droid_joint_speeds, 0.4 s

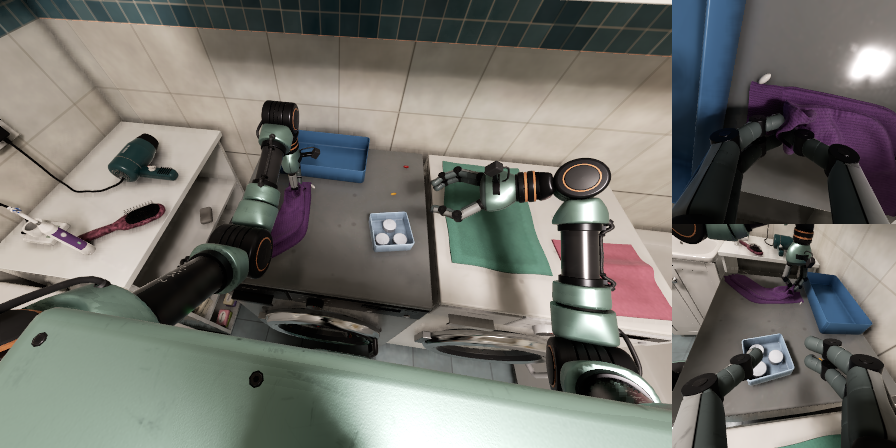R joints 19 28 103 84 -92 22, 518 -172 1034, 17 83 -53, 98 -8 19, 46, tips 0 -32 145, 12 30 147, -12 30 147. L joints 40 -3 69 -2 -108 17, 615 210 901, 2 0 -100, -96 -26 -1, 0, tips 0 6 142, 12 -8 145, -12 -8 144. Torso joints 735. Base. Head 9 57. Camera 124 10 1482, 53 8 -84, 15 -99 0

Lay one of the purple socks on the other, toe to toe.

[0.00, 0.00, -0.01, 0.00, 0.00, 0.00, 0.63, 0.000, 0.000, 0.000, 0.000, 0.000, 0.000, 0.000, 0.000, 0.000, 0.03, 0.00, -0.05, 0.00, 0.00, 0.00, 0.63, 0.000, 0.066, 0.016, 0.000, -0.059, 0.010, 0.000, -0.058, 0.010, 0.000, 0.000, 0.000, 0.000, 0.00, 0.00]
